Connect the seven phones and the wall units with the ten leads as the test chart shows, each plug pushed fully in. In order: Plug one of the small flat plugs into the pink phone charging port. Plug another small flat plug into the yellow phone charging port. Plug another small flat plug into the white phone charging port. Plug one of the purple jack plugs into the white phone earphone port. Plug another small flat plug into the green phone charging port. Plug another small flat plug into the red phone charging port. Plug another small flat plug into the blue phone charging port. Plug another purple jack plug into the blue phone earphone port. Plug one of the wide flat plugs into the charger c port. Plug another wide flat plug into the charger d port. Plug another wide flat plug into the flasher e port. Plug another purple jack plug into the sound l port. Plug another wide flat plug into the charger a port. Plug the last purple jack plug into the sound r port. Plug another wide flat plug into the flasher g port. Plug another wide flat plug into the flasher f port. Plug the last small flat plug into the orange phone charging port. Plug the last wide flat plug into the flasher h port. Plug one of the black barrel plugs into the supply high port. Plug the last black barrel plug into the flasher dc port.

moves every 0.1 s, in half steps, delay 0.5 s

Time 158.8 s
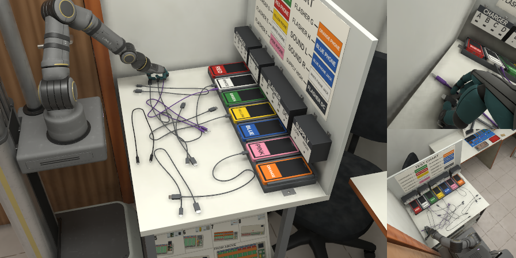C541 R461739609497595531600501508009t515524591i515555592m505536563e391638559

hold
hold
Rt498499501
Rt498500501i500499500
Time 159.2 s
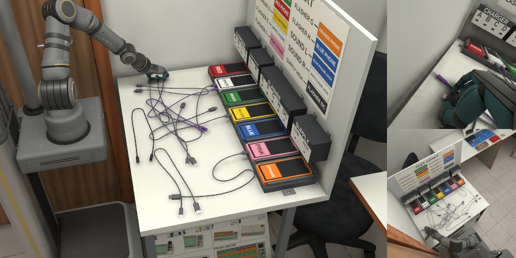C541 R461739609497595531600501508009t516524590i515555592m505536563e392639559

Rt499501500
Rt499506498i501494498m500500498
Rt500512496i502489495m500500497
R501504497t501517493i503485492
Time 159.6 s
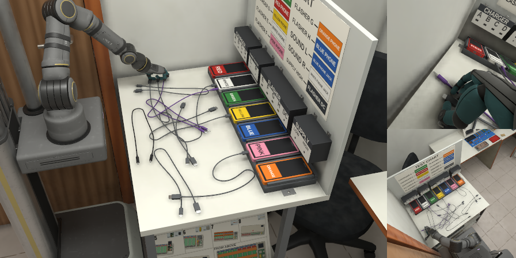C541 R461739609497595531600501508010t515523590i514555592m505536563e392639559

Ri502489494m500500497
Rt500509496i501493497
Rt499506497i501494498m500500497
R501504497t499505498i501495498
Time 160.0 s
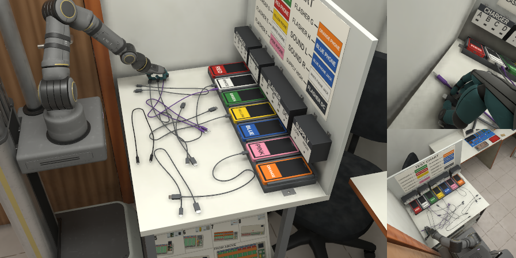C541 R461739609496595531600501508006t516526589i515552591m505536562e392639559

Rt499503499i500496499m500500497
R499504498t499502500i500498500
R499504498t499501500i500499500
Ri500499500m500501500
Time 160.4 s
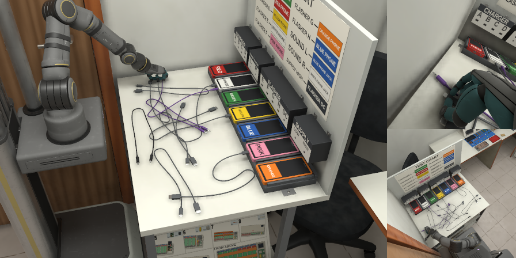C541 R461739609497595531600501508002t516529589i515550590m505536558e392638559

Rt499500500m500501501
Ri500500501m500500502
Rm500500503
Rt499500501m500500503
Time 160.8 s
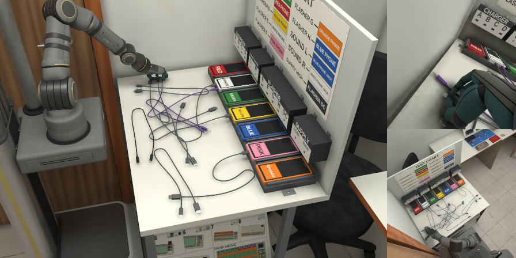C541 R461739609497595531600500508002t516529590i515550590m505536555e392638559

Rt499502500i500498500m500500503
Rt500507497i501494497m500500501
Rt500513494i502488494m500500499
R499502498t501516492i503486492m500500497
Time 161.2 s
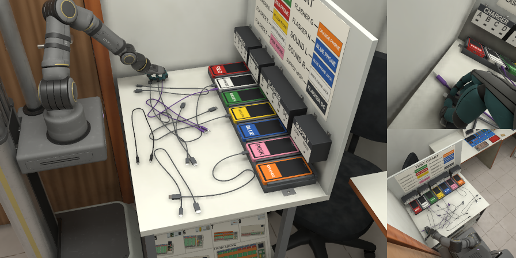C541 R461739609497595531600500508003t516528589i515550591m505537557e392639559

hold
R499496498t501516491i503485491m500500497
R501490497
R501484497m500500498
